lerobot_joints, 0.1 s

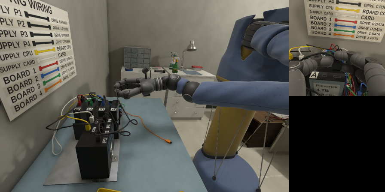R joints 78 11 118 126 -28 -48 25, 251 -980 1014, 4 -98 -17, -100 -5 3, 9, tips 0 -20 158, 15 3 159, -15 20 160. Torso joints 682. Base. Camera 787 -902 1231, -91 9 -41, 7 100 7
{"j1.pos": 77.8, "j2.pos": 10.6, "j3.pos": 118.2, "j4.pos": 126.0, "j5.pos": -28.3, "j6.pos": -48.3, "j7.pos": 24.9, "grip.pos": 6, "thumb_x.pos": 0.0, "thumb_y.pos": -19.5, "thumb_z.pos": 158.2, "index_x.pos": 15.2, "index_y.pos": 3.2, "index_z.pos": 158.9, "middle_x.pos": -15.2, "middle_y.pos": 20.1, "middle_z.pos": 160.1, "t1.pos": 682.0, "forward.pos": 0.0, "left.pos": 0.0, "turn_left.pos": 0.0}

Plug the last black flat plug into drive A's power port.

{"j1.pos": 74.6, "j2.pos": 11.6, "j3.pos": 120.9, "j4.pos": 122.9, "j5.pos": -33.0, "j6.pos": -45.1, "j7.pos": 29.5, "grip.pos": 0, "thumb_x.pos": 0.0, "thumb_y.pos": -10.7, "thumb_z.pos": 153.9, "index_x.pos": 15.2, "index_y.pos": -2.2, "index_z.pos": 155.9, "middle_x.pos": -15.2, "middle_y.pos": 10.1, "middle_z.pos": 155.9, "t1.pos": 684.5, "forward.pos": 0.0, "left.pos": 0.0, "turn_left.pos": 0.0}
